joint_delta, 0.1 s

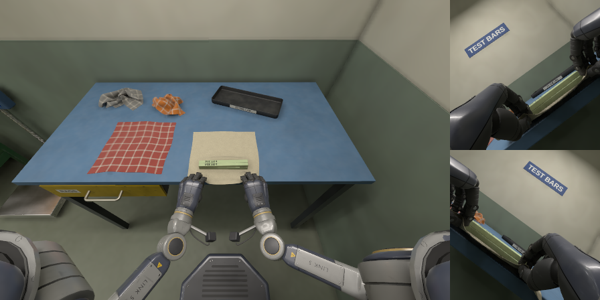R joints -85 -35 22 105 -89 -53 111, 409 -74 881, 76 16 -63, 61 13 78, 0, tips 16 46 121, 21 58 125, 5 55 123, -12 53 122, -28 55 109. L joints -35 -32 2 106 -120 -24 125, 408 85 881, 76 -17 -63, -61 14 -78, 0, tips 15 -45 122, 22 -55 126, 4 -54 124, -13 -50 121, -28 -52 110. Torso joints 610. Base. Head 0 52. Camera 106 0 1464, 61 0 -79, 0 -100 0

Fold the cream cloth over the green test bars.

R510499510528542522456500t501511495i499490496m500498499r500500500l500500500 L567504473529552561425500t502486494i499511496m500503499r500500500l500500500 B500500500
